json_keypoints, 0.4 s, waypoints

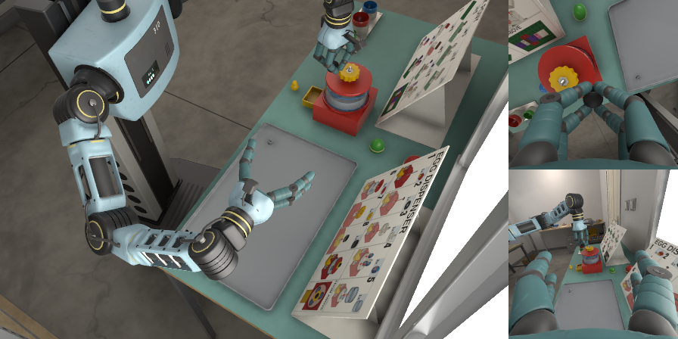R 532 -244 330, 21 98 -7, 97 -21 -13, 112, tips 19 -66 131, 19 66 131, -19 66 131, -19 -66 131. L 544 161 230, 0 -1 -100, -55 -83 1, 1, tips 19 8 130, 19 -9 131, -19 -9 131, -19 9 131. Base. Camera 704 -698 1061, -25 49 -83, 94 34 -7
{"right": {"points": [507.0, -361.0, 338.7, 468.1, -229.7, 338.6, 595.7, -258.0, 322.1], "thumb": [18.6, -65.9, 131.2], "index": [18.6, 65.7, 131.2], "middle": [-18.6, 65.7, 131.2], "ring": [-18.6, -65.7, 131.2]}, "left": {"points": [543.7, 161.6, 350.5, 537.8, 151.8, 230.6, 549.5, 169.4, 230.4], "thumb": [18.9, 8.1, 130.4], "index": [18.6, -9.3, 130.6], "middle": [-18.6, -9.0, 130.6], "ring": [-18.6, 8.8, 130.7]}, "base": [0.0, 0.0, 0.000]}

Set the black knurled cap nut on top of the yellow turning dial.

{"right": {"points": [507.0, -360.5, 338.9, 468.1, -229.2, 338.7, 595.7, -257.5, 322.1]}, "left": {"points": [557.6, 211.1, 350.0, 556.1, 201.1, 230.0, 560.3, 220.6, 230.0], "thumb": [18.6, 4.9, 128.6], "index": [18.6, -2.4, 127.8], "middle": [-18.6, -1.7, 127.9], "ring": [-18.6, 1.4, 128.1]}, "base": [0.0, -0.1, 0.000]}
